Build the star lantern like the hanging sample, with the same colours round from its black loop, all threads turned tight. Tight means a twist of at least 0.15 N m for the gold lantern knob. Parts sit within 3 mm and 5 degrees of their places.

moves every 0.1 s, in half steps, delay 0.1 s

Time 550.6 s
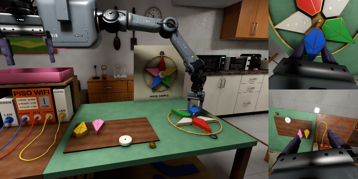C515 R424511353506600498412505452094e352417378 L601596446500600500410500544058e554466462

L497510497
L499510498
L500510500
L500510500
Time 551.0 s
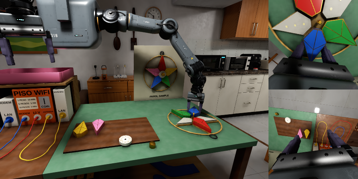C515 R424511353506600498412504452094e352417378 L601598445500600500410500544058e553469461

L500510500
L500512500
L500510500
hold
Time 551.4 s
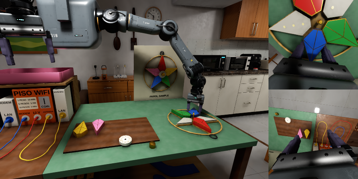C515 R424511353506600498412504452094e352417378 L601600445500600500410500544058e553471460

hold
L500502500
hold
L500502500500500500514
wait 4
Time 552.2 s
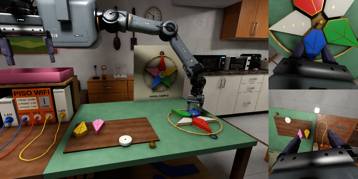C515 R424511353506600498412505452094e352417378 L601600445500600500410500544069e553471460

hold
L500492500
L500470500
L496448499499500498500
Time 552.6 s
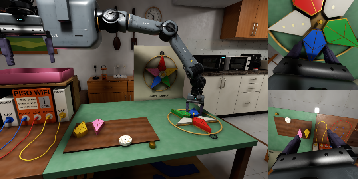C515 R424511353506600498412504452094e352417378 L601598445500600500410500544072e553468461

L479434492496496486500
L455432484493494475500
L433438478489492467500
L418446474484490462496e487432559
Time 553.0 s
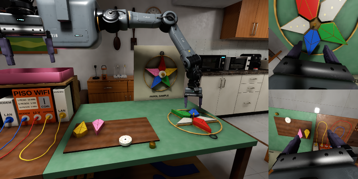C515 R424511353506600498412505452094e352417378 L595585443514599497410514541072e553449473

L405452470482488461500e487452544
L393458466479486465500e491472524
L385466464477488472500e497490512
L381472465476488482500
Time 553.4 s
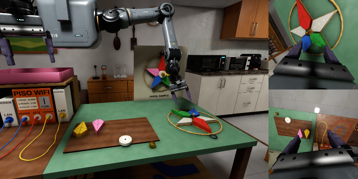C515 R424511353506600498412505452094e352417378 L570573435544588484416547526068e551442480

L377482464479488500500
L372494466484492520500
L368500465485494535500
L366504467488492542500
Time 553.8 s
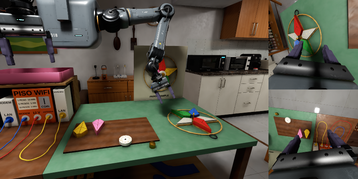C515 R424511353506600498412504452094e352417378 L542570427536590475409540513068e552444478

L367504465490492541500e505526489
L368504467489492536500
L370506468490490528500
L372506466492488521500
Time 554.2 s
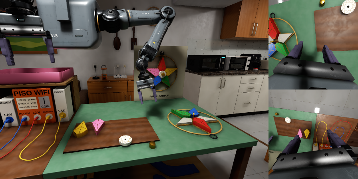C515 R424511353506600498412504452094e352417378 L517571420515594469402517505068e553452472

L373506465489488516500
L374508467488488511500
L376510468489486509500
L377512466488486507500
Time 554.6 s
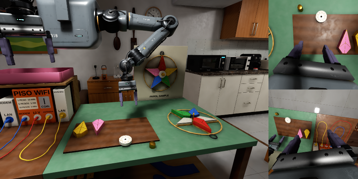C515 R424511353506600498412504452094e352417378 L485573411508592462400505493068e553473456

L382516467488488507500e454610403
L390518472489488507500e437588375
L410522471493490504500e429566373
L426530474493492502500e430556404
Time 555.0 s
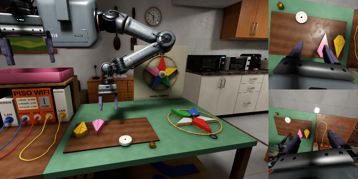C515 R424511353506600498412504452094e352417378 L464576405507590456401500485068e540493431

L448536487496494501500
L473534494
L492526498
L500516500
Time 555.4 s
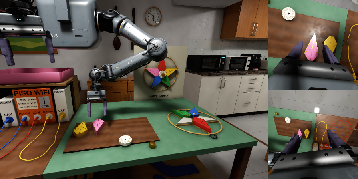C515 R424511353506600498412504452094e352417378 L454584402509588454402500481068e532500422

L500506500
L500502500
hold
hold
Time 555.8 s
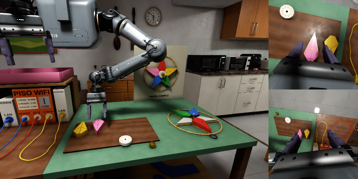C515 R424511353506600498412504452094e352417378 L454585402509588454402500481068e532500422

L498518499
L498538501500498500500
L497546503
L499544502500500500497
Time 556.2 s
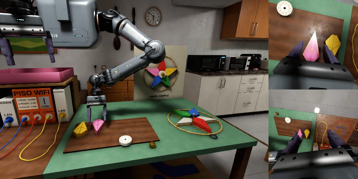C515 R424511353506600498412504452094e352417378 L454592402509588454402500480068e529503421

L500536500
L500528500
hold
hold
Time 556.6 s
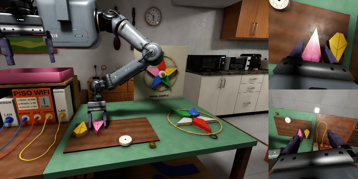C515 R424511353506600498412504452094e352417378 L454598402509588454402500481065e527505421

L500500500500500500496
hold
L500500500500500500496
hold
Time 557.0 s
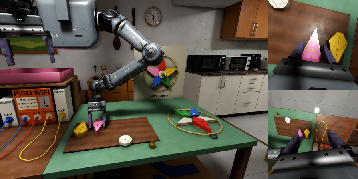C515 R424511353506600498412504452094e352417378 L454598402509588454402500481058e527505420

L500500500500500500496
hold
hold
hold
L502474501
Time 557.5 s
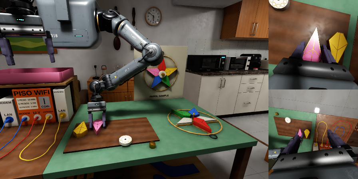C515 R424511353506600498412505452094e352417378 L454598402509588454402500481057e527505420

L506446500500498500500
L532432503499492502500
L564434509499486504500
L597444510499480504500
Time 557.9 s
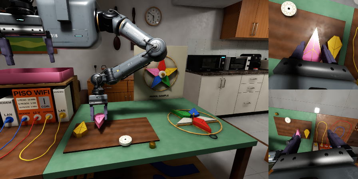C515 R424511353506600498412505452094e352417378 L461585403510588454403498475057e535495422

L619458512501476502500e582420591
L628470517502472501500e583430643
L632478518502470499500e564422642
L636482513501470496500
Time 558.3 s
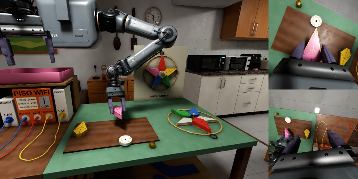C515 R424511353506600498412505452094e352417378 L492577407520589458412498453057e551477447

L637484515502470494500
L634486519500470494500
L635486517497468489500
L637488517494468484500
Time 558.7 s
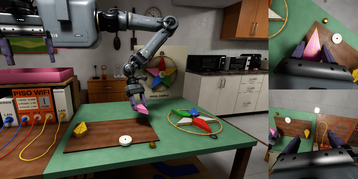C515 R424511353506600498412505452094e352417378 L518574411532587463423502436057e554462466

L637488515492468483500
L637486515491470481500
L637486515491470481500e496480534
L635492517492470485500e495486530
